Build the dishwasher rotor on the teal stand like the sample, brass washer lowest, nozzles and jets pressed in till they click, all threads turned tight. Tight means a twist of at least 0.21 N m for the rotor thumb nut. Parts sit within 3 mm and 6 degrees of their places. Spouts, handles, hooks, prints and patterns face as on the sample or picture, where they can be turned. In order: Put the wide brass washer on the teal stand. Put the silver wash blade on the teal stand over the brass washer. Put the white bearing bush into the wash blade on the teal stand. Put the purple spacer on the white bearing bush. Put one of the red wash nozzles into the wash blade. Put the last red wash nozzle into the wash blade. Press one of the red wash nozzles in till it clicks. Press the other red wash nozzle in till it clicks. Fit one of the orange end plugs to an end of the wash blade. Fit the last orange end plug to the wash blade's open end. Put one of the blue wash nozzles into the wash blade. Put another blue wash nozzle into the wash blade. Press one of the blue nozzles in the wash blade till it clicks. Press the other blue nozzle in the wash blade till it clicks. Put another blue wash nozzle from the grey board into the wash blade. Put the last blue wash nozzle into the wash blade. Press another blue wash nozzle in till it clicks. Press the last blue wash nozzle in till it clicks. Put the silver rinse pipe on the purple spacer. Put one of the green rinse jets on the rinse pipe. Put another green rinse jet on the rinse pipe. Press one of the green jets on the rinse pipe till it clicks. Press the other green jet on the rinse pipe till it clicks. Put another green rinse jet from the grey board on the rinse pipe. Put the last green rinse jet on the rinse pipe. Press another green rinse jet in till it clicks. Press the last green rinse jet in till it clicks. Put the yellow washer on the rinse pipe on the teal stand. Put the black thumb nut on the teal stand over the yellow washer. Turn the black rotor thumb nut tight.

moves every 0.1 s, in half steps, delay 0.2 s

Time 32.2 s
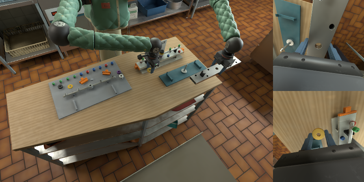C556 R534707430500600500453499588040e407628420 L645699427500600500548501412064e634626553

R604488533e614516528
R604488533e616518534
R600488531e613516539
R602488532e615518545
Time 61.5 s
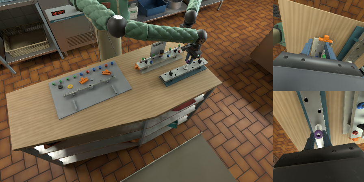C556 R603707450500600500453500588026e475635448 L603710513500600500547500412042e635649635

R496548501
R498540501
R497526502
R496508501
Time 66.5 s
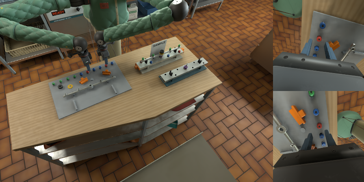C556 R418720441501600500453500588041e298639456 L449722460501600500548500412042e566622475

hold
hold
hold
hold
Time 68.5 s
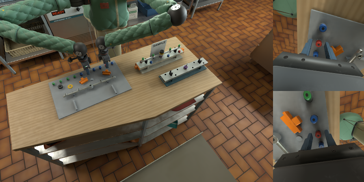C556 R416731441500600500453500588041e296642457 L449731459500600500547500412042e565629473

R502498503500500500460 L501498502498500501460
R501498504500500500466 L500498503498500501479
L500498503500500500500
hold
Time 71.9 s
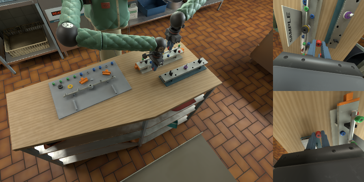C556 R542711435499600500453499588018e419631422 L568687463499600501547501412018e636619568

R562504497e574518523 L605528505
R530500498 L602526505
L601526506e506522528
L604526506e504518522
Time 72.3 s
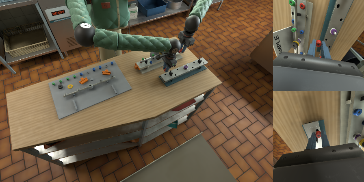C556 R562712434499600500453499588018e437634426 L592692464499600501547501412018e639626580

L605526505e503516518
L606528507499500498500
L608530505
L605536505
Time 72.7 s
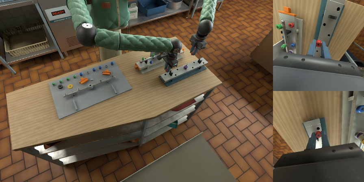C556 R563712434500600500453500588018e438634427 L614699465499600501547501412018e640630588

L598536505e501514492
L572538504e501508487
L546534501
L518518501
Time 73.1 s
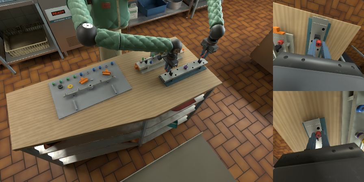C556 R563712434500600500453500588018e438634427 L637707465499600501547501412018e641634591

L504504502
hold
hold
hold
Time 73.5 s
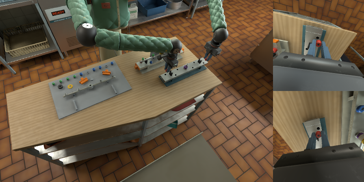C556 R563712434500600500453500588018e438634427 L644712466500600500547500412018e641635591

hold
R496498501 L494496499
R494498499 L493494498
L494494499
hold
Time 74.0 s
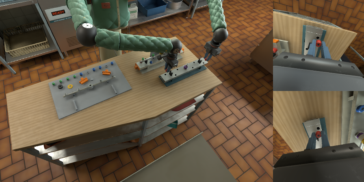C556 R563712434500600500453500588018e438634427 L643712466500600500547500412018e641635591

hold
R497516502 L498514507
R496532501 L497532510
R497536500 L498534507
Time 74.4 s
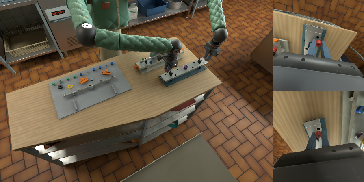C556 R563712433500600500453500588018e437634426 L643712465500600500547500412018e641635591

R498526501 L497526502
R497518502 L497520502
R497514502e516516505 L497514502
hold
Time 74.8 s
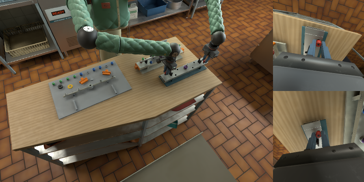C556 R563719433500600500453500588018e438639426 L643719466500600500547500412018e641637591

R497506502
L498506501
hold
hold
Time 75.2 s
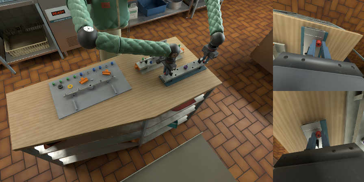C556 R562720433500600500453500588018e438639426 L643720466500600500547500412018e641637591

R497502502 L497500502
R497498502500500500510 L497496502500500500510
R497496502500500500509 L497496502500500500509
hold
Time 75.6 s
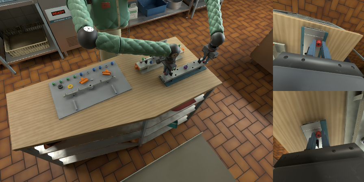C556 R562720433500600500453500588018e438639426 L643720466500600500547500412018e641637590

hold
R497492502 L497490502
R498482501 L497478502
R498472501 L497470502
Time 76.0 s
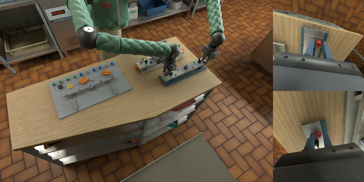C556 R562720434500600500453500588027e438639426 L643721466500600500547500412027e641637591

R498476501 L498476501
hold
hold
R497498500500500500473 L497496500500500500473
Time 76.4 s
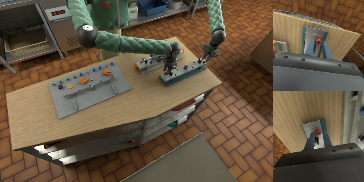C556 R562717434500600500453500588027e438637426 L643717466500600500547500412027e641637592

hold
L497496502
hold
hold
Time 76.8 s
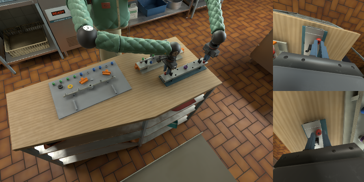C556 R563717433500600500453500588013e438637426 L643717466500600500547500412000e641637591

hold
R498498501 L498498501
R498510501 L497508500e499496478
R497522502 L496522501
R497528502 L497526502
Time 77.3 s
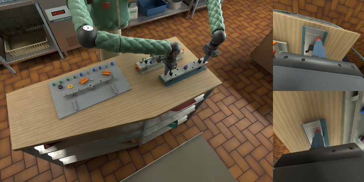C556 R563717433500600500453500588000e438637426 L643717466500600500547500412000e641637592

R497536502e516526505 L497536502
R497536502 L497536502
hold
hold
